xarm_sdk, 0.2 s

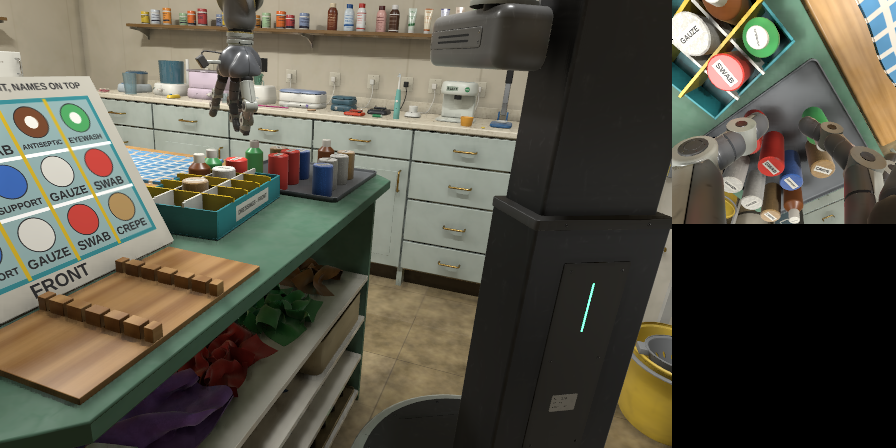R 464 509 957, 0 0 -100, 94 34 0, 31, tips 0 -29 176, 30 124 157, 0 26 178, -30 121 160. Base. Camera -705 506 1109, 93 -19 -33, -19 -98 5
arm.set_servo_cartesian([464.4, 509.0, 957.4, 179.7, -0.1, 109.8])
arm.set_gripper_position(175)
arm.move_thumb(0.0, -28.7, 176.3)
arm.move_index(30.3, 123.8, 157.3)
arm.move_middle(0.0, 26.0, 178.0)
arm.move_ring(-30.3, 121.2, 160.1)
base.move(0.0, 0.0, 0.0)

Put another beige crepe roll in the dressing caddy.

arm.set_servo_cartesian([505.4, 475.6, 954.8, 179.8, 0.0, 109.7])
arm.set_gripper_position(174)
arm.move_thumb(0.0, -28.6, 176.3)
arm.move_index(30.3, 123.9, 157.3)
arm.move_middle(0.0, 25.9, 178.1)
arm.move_ring(-30.3, 125.5, 156.0)
